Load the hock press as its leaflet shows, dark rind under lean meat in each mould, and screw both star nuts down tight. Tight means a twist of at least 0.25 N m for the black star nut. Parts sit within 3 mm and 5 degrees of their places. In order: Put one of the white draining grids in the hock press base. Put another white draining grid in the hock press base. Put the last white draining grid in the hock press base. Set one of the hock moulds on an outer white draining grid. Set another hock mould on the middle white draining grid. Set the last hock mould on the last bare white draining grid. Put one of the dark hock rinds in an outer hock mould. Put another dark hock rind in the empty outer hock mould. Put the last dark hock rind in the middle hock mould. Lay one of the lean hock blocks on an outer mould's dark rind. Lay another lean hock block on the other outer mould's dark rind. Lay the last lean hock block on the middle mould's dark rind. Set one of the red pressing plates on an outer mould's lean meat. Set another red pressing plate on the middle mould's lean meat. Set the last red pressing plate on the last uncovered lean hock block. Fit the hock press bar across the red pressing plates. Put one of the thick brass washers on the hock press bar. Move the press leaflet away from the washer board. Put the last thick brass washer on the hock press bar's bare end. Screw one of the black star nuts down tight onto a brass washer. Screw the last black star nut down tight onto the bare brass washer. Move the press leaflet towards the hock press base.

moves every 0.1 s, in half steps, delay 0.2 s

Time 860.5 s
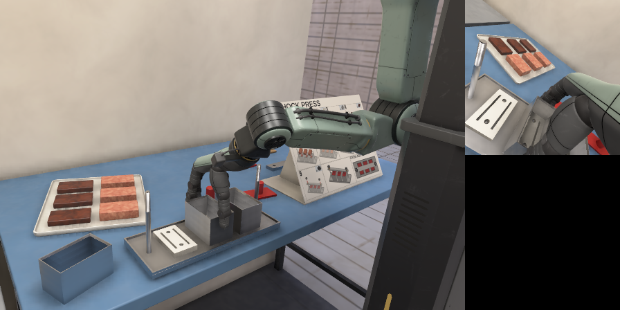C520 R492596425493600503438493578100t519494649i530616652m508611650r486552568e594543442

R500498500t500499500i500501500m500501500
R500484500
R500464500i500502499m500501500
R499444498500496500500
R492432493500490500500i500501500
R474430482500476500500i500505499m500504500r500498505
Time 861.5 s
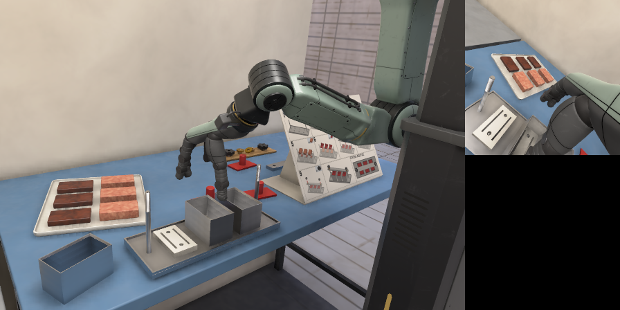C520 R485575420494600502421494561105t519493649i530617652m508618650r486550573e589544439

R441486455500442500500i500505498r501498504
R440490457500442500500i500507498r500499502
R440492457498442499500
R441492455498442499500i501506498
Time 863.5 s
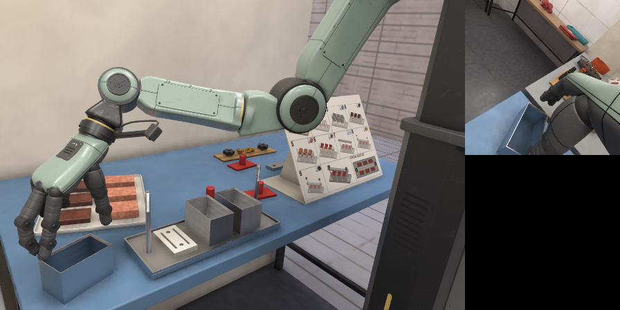C520 R437588383499600499445498416107t519492649i531617652m508620650r487548579e535535426

R501540496500498500500
R501546498m500503500
R498538499500498500500
R500530500
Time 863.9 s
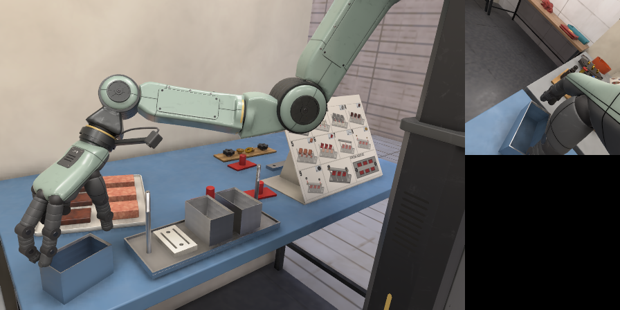C520 R437594382499600499446498416112t519490648i530618651m508623649r487548579e534535426

R500522500
R502512501i500505498
Ri500505498
Ri500506498
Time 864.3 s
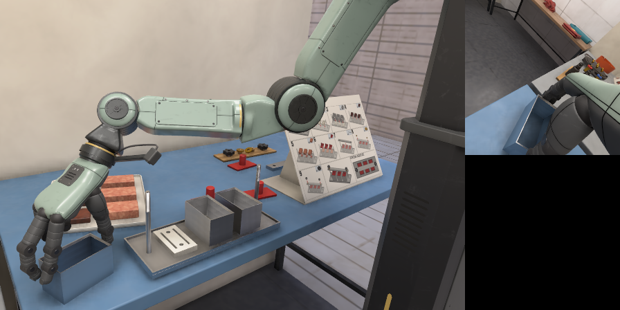C520 R437600382499600499447498415113t519489648i530619651m508624650r487548579e534535426

Ri501507498
Rt500505501i501505499m500499500
Rt500508501i500502499m500495500
Rt500505501
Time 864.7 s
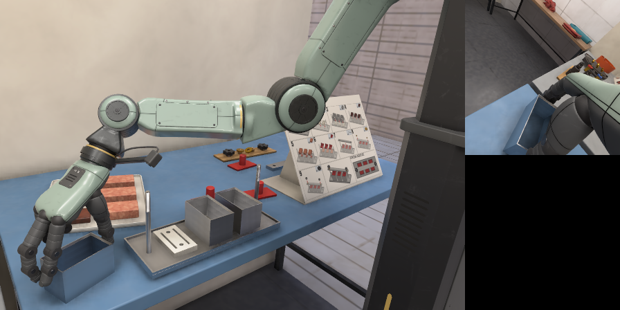C520 R437600382499600499447498415115t519489648i531623650m508624650r487548579e534535426

Rt500499500m500495500
Rt500497500m500495500
Rm500495500
Rm500495500
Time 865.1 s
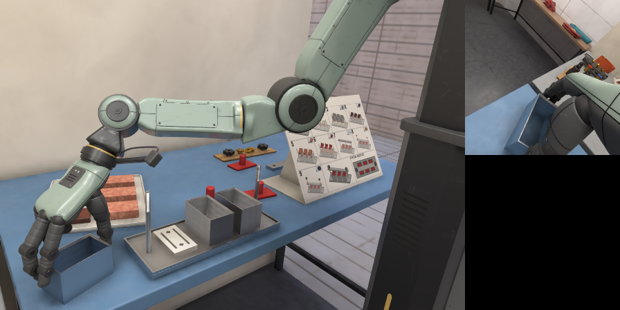C520 R437600382499600499447498415108t519493649i530624649m508618650r487548579e534535426

Rt500501500i500497501m501500500
Rt500509502i500494502m500497500r500500499
Rt500516503i500491502m500494500r500500496
Rt500520503i500490502m500491500
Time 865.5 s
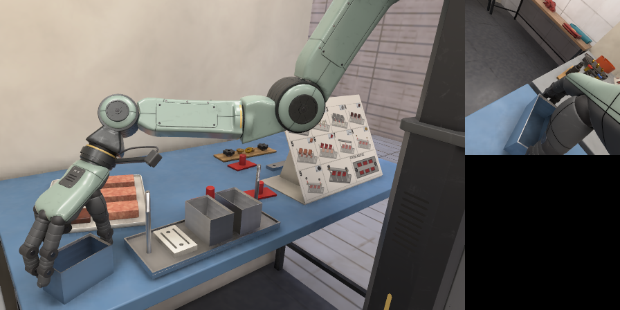C520 R437600382499600499447498415107t519493649i530622650m508615650r487548579e534535426

Rm500490500r500500496
Rm500489500r500500497
R500498500r500500497
R500492500r500501497
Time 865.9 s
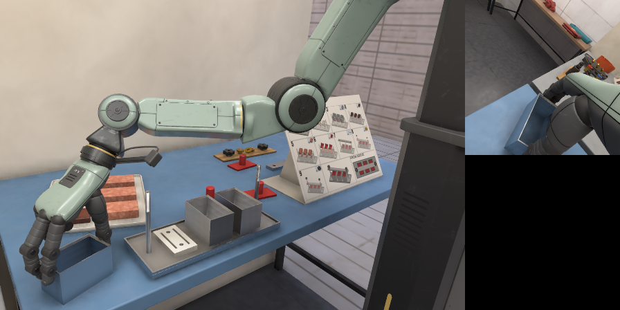C520 R437600382499600499447498415099t520498650i530617651m508615650r487548575e534535426

R500476500r500501497
R500460500
R504442501500504500500r500501497
R505426504500508500500
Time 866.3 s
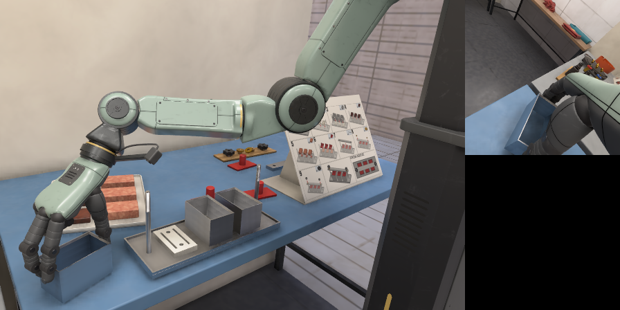C520 R437597382499600499447498415099t520498650i531617651m508615650r487549571e534535426

R512412508500516500500
R521404515501526498500r500502499
R529408521501540498500
R534416525501550498500
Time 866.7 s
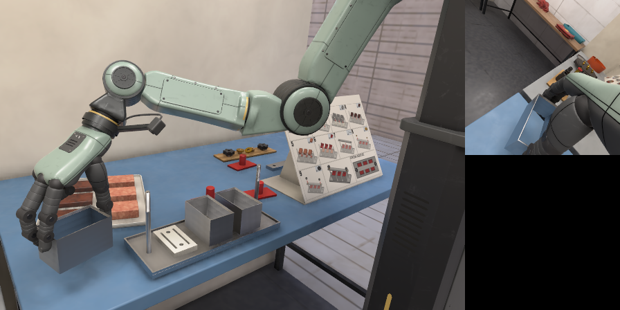C520 R439580384498600499439498421099t520498650i531617651m508615650r487550568e539537426

R537430528501554498500
R541444529500556500500
R541458531500558500500
R541466531501558498500
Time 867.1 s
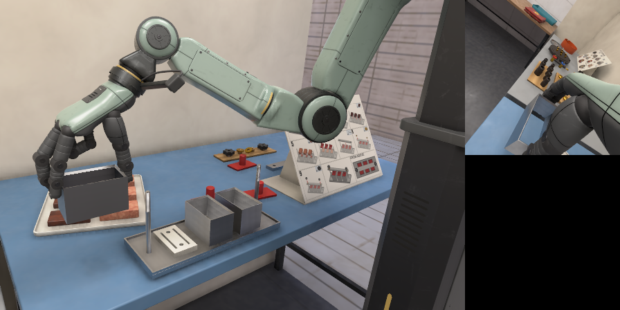C520 R447562390498600499414498450099t519498650i531617651m508615650r487552568e550541427

R541470531502560499500
R541472531502560499500
R541474529501558498500
R543480530501558498500
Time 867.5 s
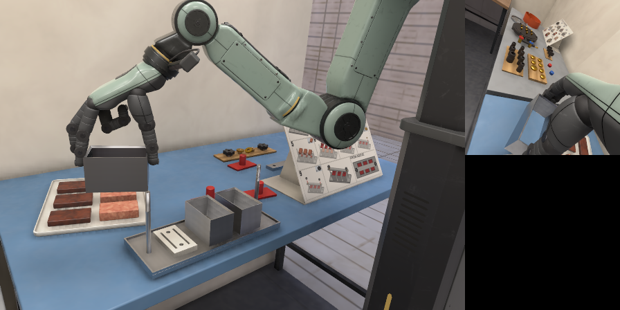C520 R456555397498600499400498493099t519498650i531617651m508615650r487552568e557543426

R541488531502560499500
R541500531502560499500
R541524531502558499500
R541548531501558498500
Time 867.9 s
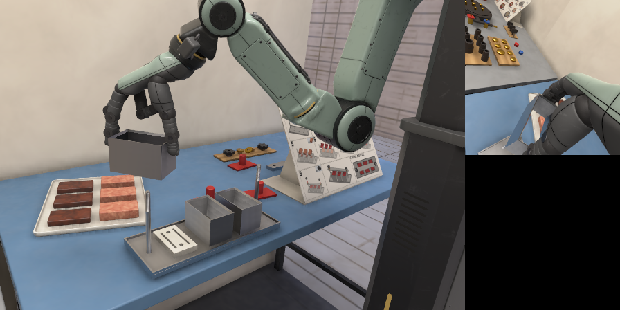C520 R465551404498600500407498538099t519498650i531617651m508615650r487552568e561543425

R535576528501550498500
R527600521502538499500
R519604514502526499500
R510594507501514498500
